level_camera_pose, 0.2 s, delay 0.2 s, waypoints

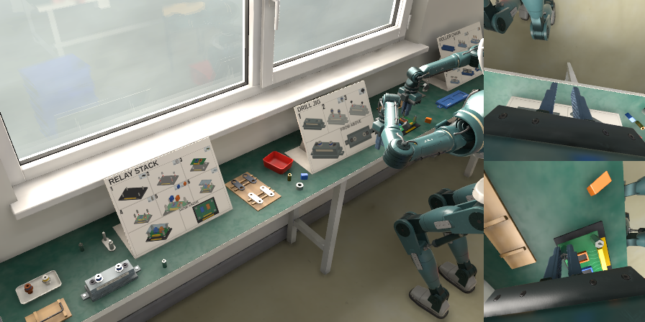R 819 1181 1926, 0 100 0, 51 0 -86, 12. L 584 1098 1529, 0 100 -1, -83 0 -56, 28. Base. Camera 1229, 0 61 79, 100 0 0
R705795731500600500551500414012 L646774632500600499417500444028 B500500500

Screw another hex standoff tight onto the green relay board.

R705795731499600500547500412000 L646774632499600499417499445028
